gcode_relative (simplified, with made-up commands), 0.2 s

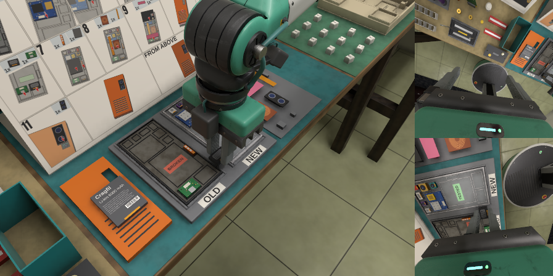R 449 -169 43, -1 0 -100, -97 24 1, 19. L 499 184 234, 0 0 -100, 0 -100 0, 110. Camera 306 128 467, 31 -56 -77, -87 -49 1

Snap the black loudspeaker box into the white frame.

T1 G91 G1 X-9.7 Y-39.5 Z0.4 A0.0 B0.0 C0.0 S16.7
T2 G91 G1 X-0.2 Y-0.6 Z0.2
